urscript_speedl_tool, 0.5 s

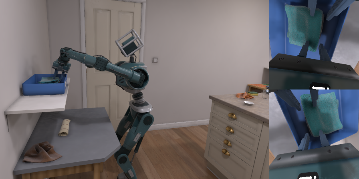R -590 269 1450, -28 92 -28, -91 -34 -23, 34. L -566 272 1359, -36 93 10, 92 33 23, 34. Base. Camera 1426, 1 24 97, 100 -4 0

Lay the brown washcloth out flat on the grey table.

speedl(in_tool([0.007, -0.008, -0.051, 0.02, 0.00, -0.02]), a=5) # right
rq_move(176) # right
speedl(in_tool([0.011, 0.011, -0.051, -0.01, 0.00, -0.02]), a=5) # left
rq_move(175) # left
set_base([0.000, 0.000, 0.000])
